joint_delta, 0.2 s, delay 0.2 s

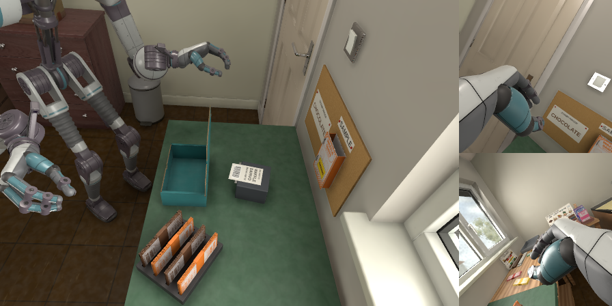R joints 7 46 1 131 -26 -56 134, 639 -432 1040, 93 18 -31, 27 -93 26, 16, tips 22 40 153, 30 76 155, 6 77 155. L joints 18 18 -22 135 -60 -76 117, 608 254 1049, 95 7 -30, -4 -94 -35, 31, tips 22 -32 153, 30 -83 154, 6 -83 155. Torso joints 492. Base. Camera 1124 -551 1570, -34 61 -71, 84 54 7

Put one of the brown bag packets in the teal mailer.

R499500501500500501501499t500500500i500500501m500500500 L500499499500499499499501t500501500i500500500m500500500 B487428550
